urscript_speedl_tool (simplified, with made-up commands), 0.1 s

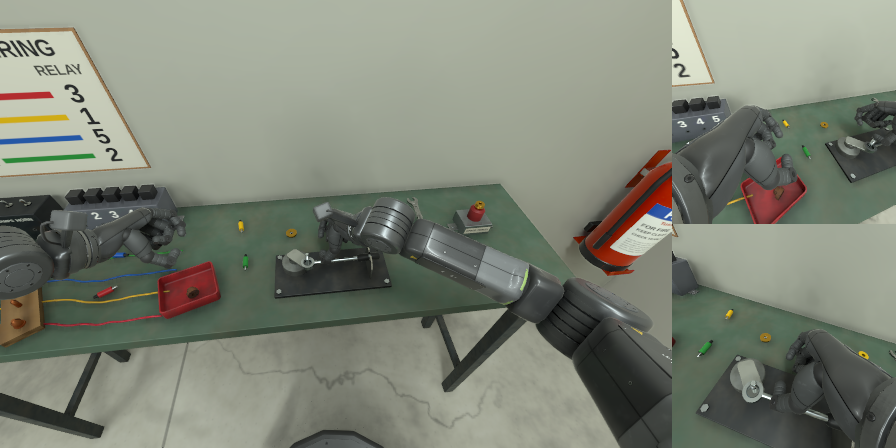R -34 497 406, -47 88 -5, -12 0 99, 23, tips 17 21 106, 16 73 108, 6 44 74, -10 40 66, -22 39 60. L -283 417 345, 63 76 15, 12 10 -99, 17, tips 17 -25 106, 17 -69 108, 6 -44 74, -10 -40 66, -22 -40 59. Head 2 45. Camera 1405, 0 72 69, 100 0 0

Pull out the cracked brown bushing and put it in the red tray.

right: speedl(in_tool([0.000, 0.000, 0.000, 0.00, 0.00, 0.00]), a=5)
right: rq_move(195)
right: set_thumb([0.000, 0.000, 0.000])
right: set_index([0.000, 0.000, 0.000])
right: set_middle([0.000, 0.000, 0.000])
right: set_ring([0.000, 0.000, 0.000])
right: set_little([0.000, 0.000, 0.000])
left: speedl(in_tool([0.045, -0.018, -0.002, 0.14, 0.46, -0.50]), a=5)
left: rq_move(211)
left: set_thumb([0.000, 0.000, 0.000])
left: set_index([0.000, 0.000, 0.000])
left: set_middle([0.000, 0.000, 0.000])
left: set_ring([0.000, 0.000, 0.000])
left: set_little([0.000, 0.000, 0.000])
set_head([0.00, 0.00])
